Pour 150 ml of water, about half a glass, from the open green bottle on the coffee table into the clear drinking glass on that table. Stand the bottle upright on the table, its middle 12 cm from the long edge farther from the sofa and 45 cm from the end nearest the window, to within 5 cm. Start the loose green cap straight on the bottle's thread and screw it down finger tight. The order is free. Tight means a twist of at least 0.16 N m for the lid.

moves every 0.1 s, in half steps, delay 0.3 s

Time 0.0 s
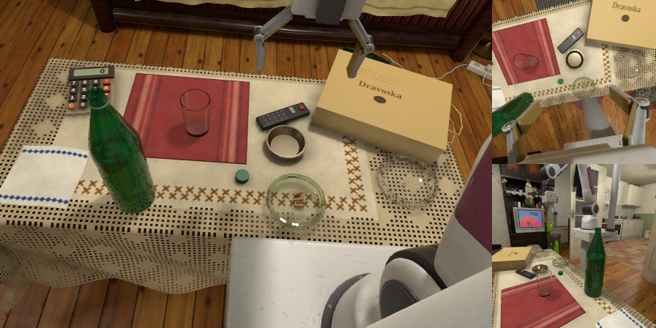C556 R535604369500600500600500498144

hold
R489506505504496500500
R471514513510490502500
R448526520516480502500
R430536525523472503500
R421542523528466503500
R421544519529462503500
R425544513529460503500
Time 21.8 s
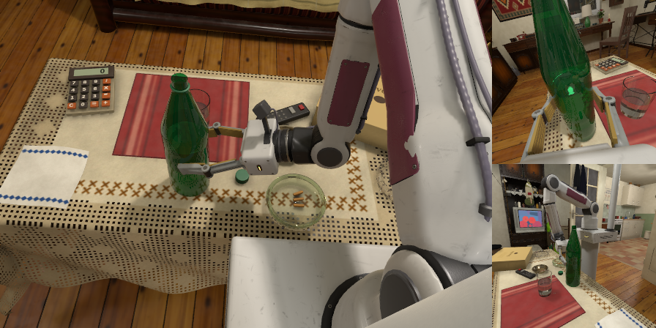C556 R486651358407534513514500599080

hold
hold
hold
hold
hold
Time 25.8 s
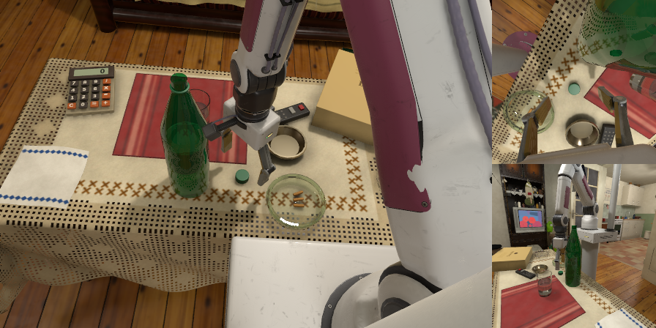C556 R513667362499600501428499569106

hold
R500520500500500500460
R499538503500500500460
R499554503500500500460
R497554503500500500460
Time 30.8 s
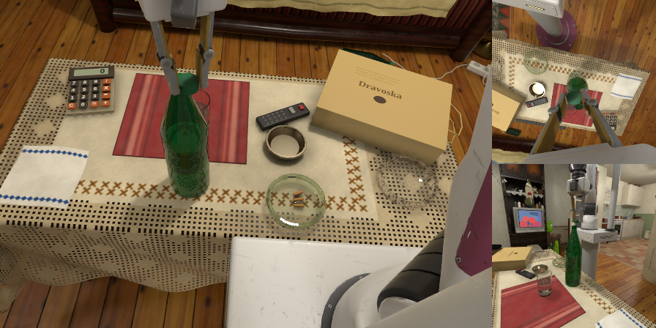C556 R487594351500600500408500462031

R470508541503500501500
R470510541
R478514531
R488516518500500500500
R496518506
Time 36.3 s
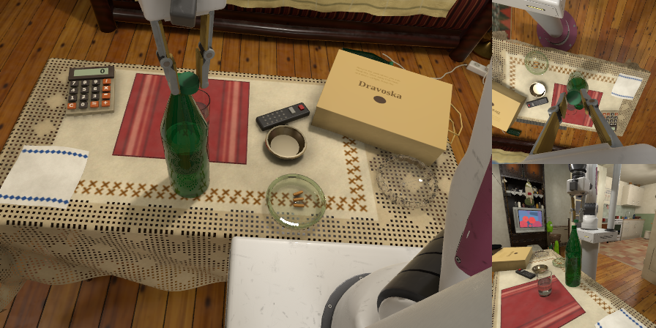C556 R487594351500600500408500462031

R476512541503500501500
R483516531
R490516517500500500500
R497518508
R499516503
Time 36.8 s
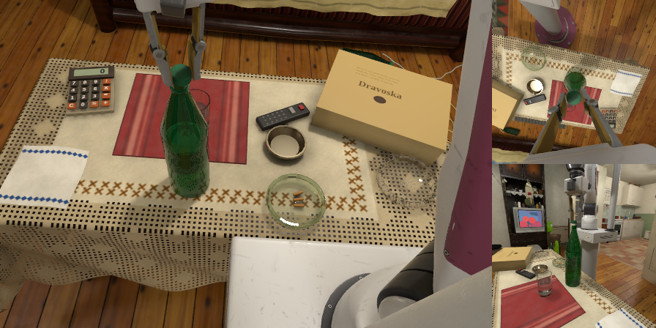C556 R483595357500600500408500462031

R500516500
R499516498
hold
R500506500
R500502500
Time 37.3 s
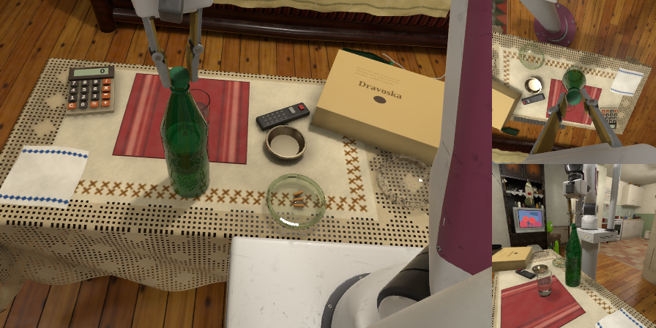C556 R483599358500600500408500462031

hold
hold
R500504500500536500500
R500504500500572500500
R500506500501600502500
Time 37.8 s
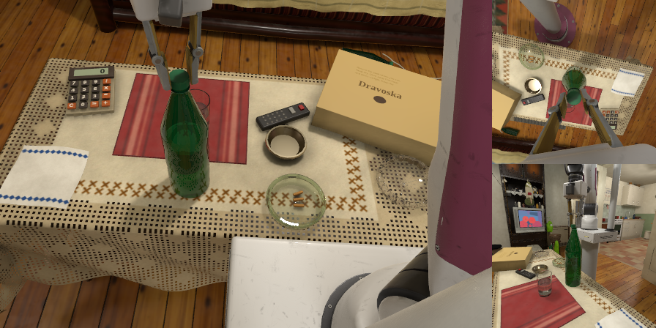C556 R483600358500600500408500462031

R500506500501610502500
R500506500501612502500
R500506500500614500500
R500508500500614500500
R500508500500614500500
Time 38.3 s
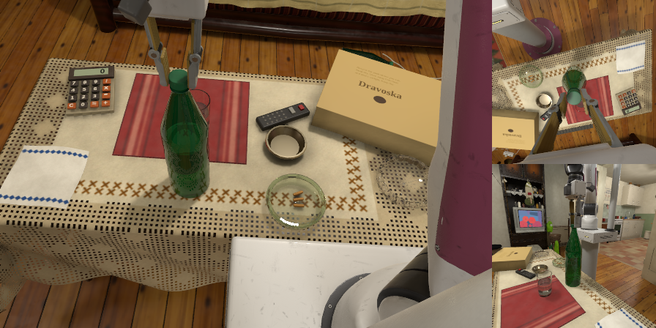C556 R483600358500600500401500513031

R500510500502614499500
R500510500502614499500
R500510500502612499500
R500512500500612500500
R500512500500612500500
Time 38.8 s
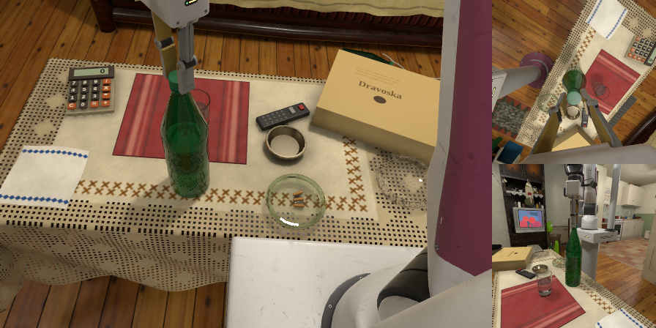C556 R482600358500600500440500580031

R502514499500614500500
R502514499502614499500
R502514499502614499500
R502516499500614500500
R502516499500614500500
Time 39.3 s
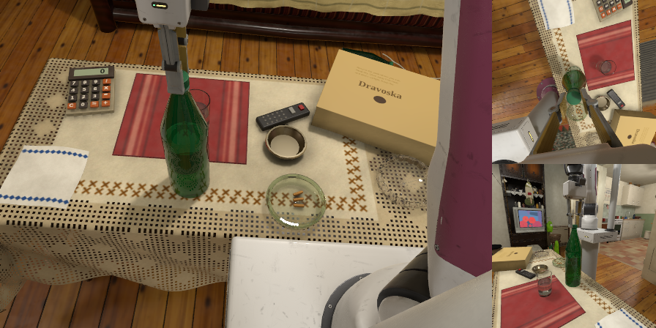C556 R482600358500600500506500600031

R502518499500614500500
R502518499499614498500
R502520499499612498500
R502520499499612498500
R502520499500612500500
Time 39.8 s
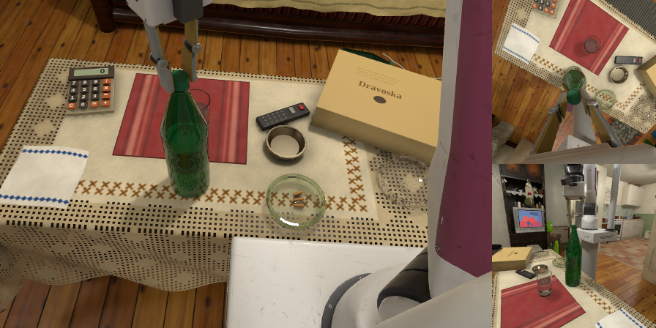C556 R482600359499600500581500559031

R502522499500614500500
R502522499500614500500
R502524499499614498500
R502524499500614500500
R501524497500612500500
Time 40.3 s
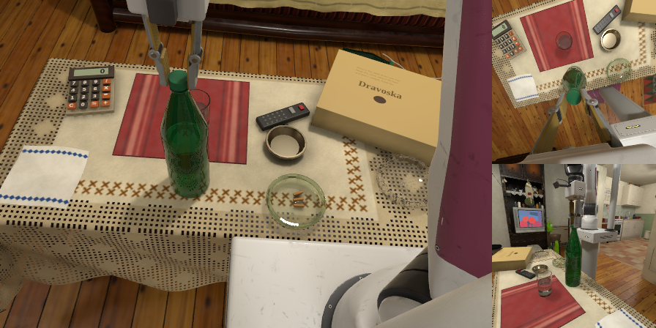C556 R482600359499600500599501485031

R501524497500608500500
R501524497498600501500
R502524499498590501500
R502522499498580501500
R502522499500570500500
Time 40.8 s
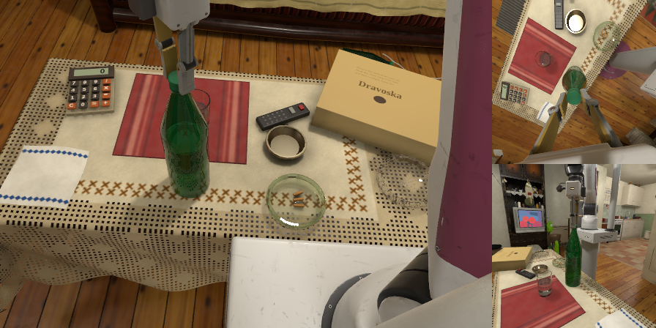C556 R482601359500600501560501420031

R502522499499560498500
R505522496499550498500
R502522495497540499500
hold
R503522497497514499500
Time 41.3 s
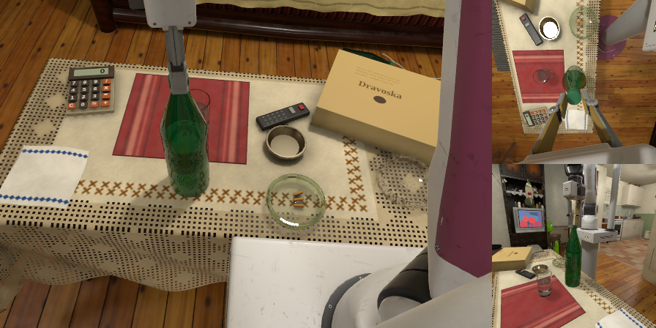C556 R482601359500600501514501401031

R503522497
hold
hold
R501512497499504498540
R500502500499504498540
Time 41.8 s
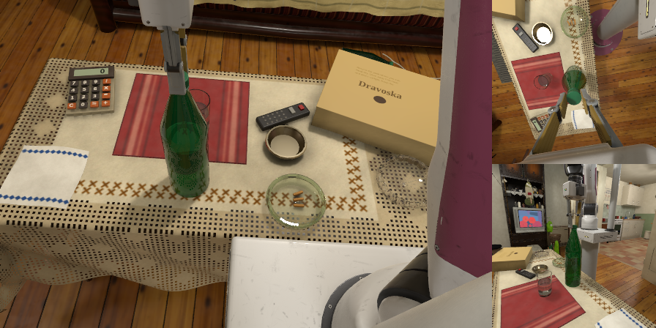C556 R482601359500600500501500400031

R500500500500504500540
R500500500500504500540
R500500500500504500540
R500498500500502500540
R500498500500500500535
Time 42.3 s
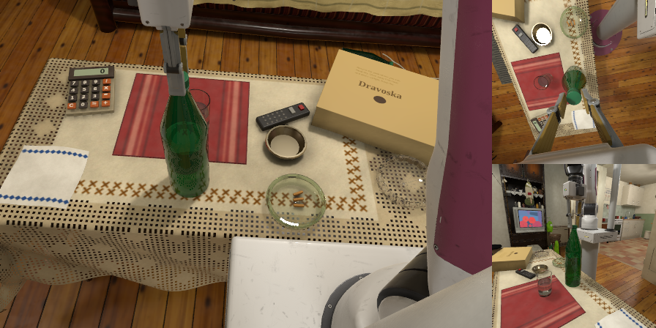C556 R482601359500600500500500400045

hold
hold
hold
R510488487
R522476471
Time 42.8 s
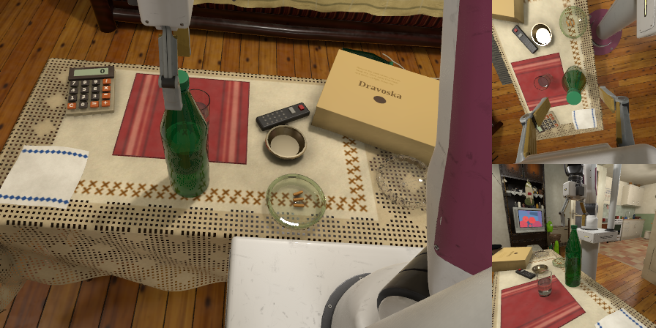C556 R482601359500600500499500400110

R542466445
R557466425
R567470413
R566478411
R557486424
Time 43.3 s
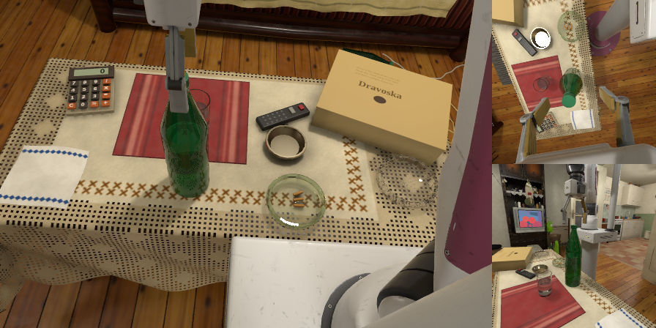C556 R485598355500600500499500400110

R543494443
R525498467
hold
hold
hold
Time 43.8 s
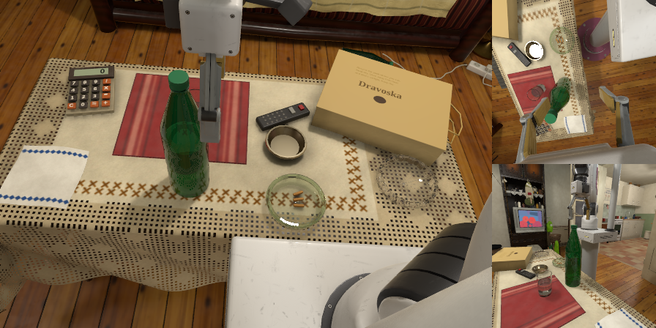C556 R498593338499600501499501400110

R500500500
hold
hold
hold
hold
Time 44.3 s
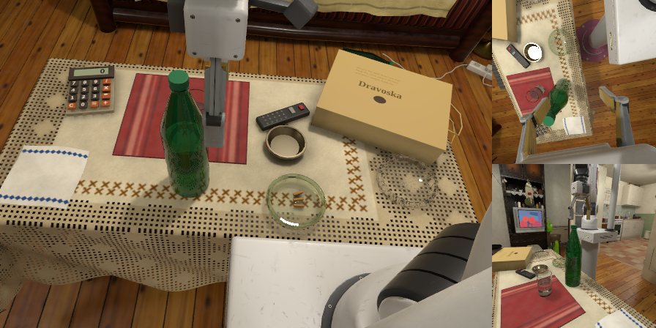C556 R499593337500600500499500400110

hold
hold
hold
hold
hold
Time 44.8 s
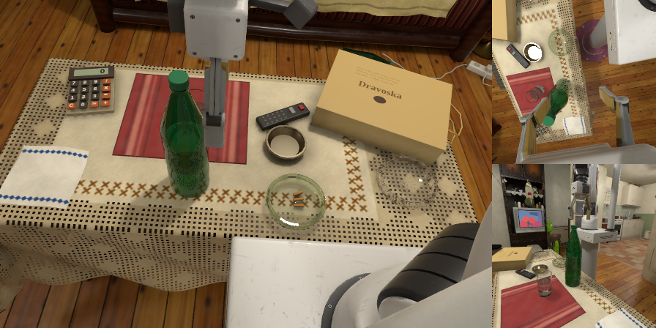C556 R499593337500600500499500400110

hold
hold
hold
hold
hold
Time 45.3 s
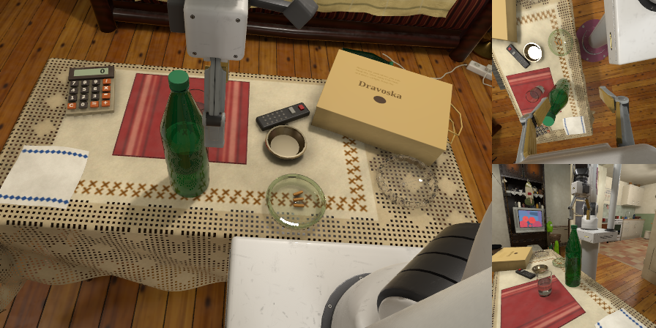C556 R499593337500600500499500400110

hold
hold
hold
hold
hold
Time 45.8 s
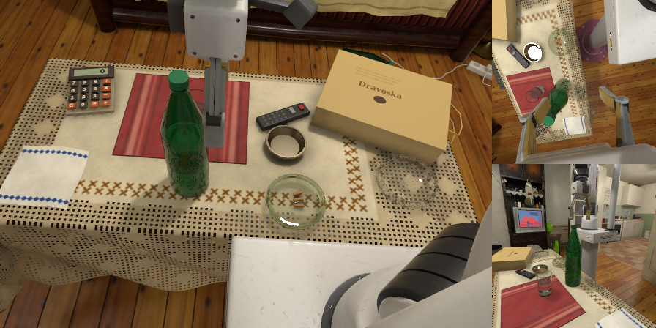C556 R499593337500600500499500400110

done
